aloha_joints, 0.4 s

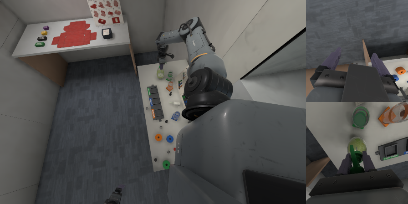R joints 26 86 -72 56 -48 20 56, 217 -774 162, 0 0 -100, -20 98 0, 35. L joints -20 2 -3 122 3 -103 1, 314 235 166, 0 0 -100, 0 -100 0, 94. Torso joints 613. Base. Head -80 66. Camera 170 -58 923, 7 -40 -91, -98 -18 0
[-0.342, 0.032, -0.058, 2.136, 0.046, -1.792, 0.020, 1.00, 0.459, 1.500, -1.263, 0.981, -0.837, 0.355, 0.979, 0.37, 0.613, 0.000, 0.000, 0.000, -1.394, 1.153]

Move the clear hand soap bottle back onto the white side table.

[-0.342, 0.031, -0.059, 2.135, 0.046, -1.792, 0.021, 1.00, 0.524, 1.464, -1.263, 0.929, -0.898, 0.329, 0.640, 0.33, 0.613, 0.000, 0.000, 0.000, -1.392, 1.153]
